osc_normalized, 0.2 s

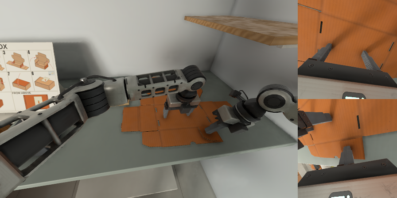R 403 -193 24, 13 43 -90, 18 -90 -40, 0. L 482 -80 17, 21 5 -98, 22 -97 0, 95. Base. Head 6 40. Camera 123 9 394, 76 7 -64, 10 -100 0

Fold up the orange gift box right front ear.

[0.039, 0.004, -0.002, -0.007, -0.005, -0.002, 0.73, 0.004, -0.002, 0.013, 0.000, 0.002, -0.007, -0.73, 0.000, 0.000, 0.000, 0.000, 0.000]
